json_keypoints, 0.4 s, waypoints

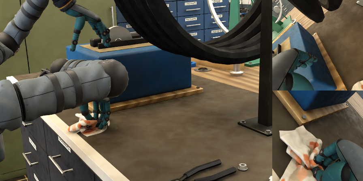R 404 150 15, 3 1 -100, 93 37 3, 0, tips 17 49 121, 24 58 126, 5 53 124, -12 49 122, -28 51 110. L 455 253 238, 0 0 -100, -100 0 0, 96, tips 15 12 123, 21 -106 124, 4 -106 125, -13 -107 122, -28 -104 102. Camera 15 -897 420, 44 86 -27, 88 -47 -5
{"right": {"points": [400.9, 148.6, 135.1, 394.9, 146.0, 14.8, 413.4, 153.5, 15.4], "thumb": [16.8, 49.2, 120.5], "index": [24.3, 57.7, 125.9], "middle": [4.8, 53.0, 124.3], "ring": [-12.4, 49.0, 122.0], "little": [-27.5, 51.0, 109.7]}, "left": {"points": [455.3, 253.3, 357.8, 397.2, 253.3, 237.9, 513.2, 253.3, 237.8], "thumb": [15.0, 12.0, 123.1], "index": [21.1, -105.7, 124.2], "middle": [4.0, -106.2, 125.3], "ring": [-12.6, -106.9, 121.5], "little": [-28.1, -104.4, 102.2]}}

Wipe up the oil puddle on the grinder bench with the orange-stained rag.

{"right": {"points": [392.3, 208.9, 132.6, 385.3, 205.6, 12.5, 403.8, 213.1, 12.8], "thumb": [21.1, 77.7, 102.3], "index": [19.0, 33.3, 114.4], "middle": [5.1, 42.5, 118.9], "little": [-27.4, 52.0, 109.7]}, "left": {"points": [455.9, 253.5, 357.4, 397.9, 253.5, 237.5, 513.9, 253.7, 237.4]}}
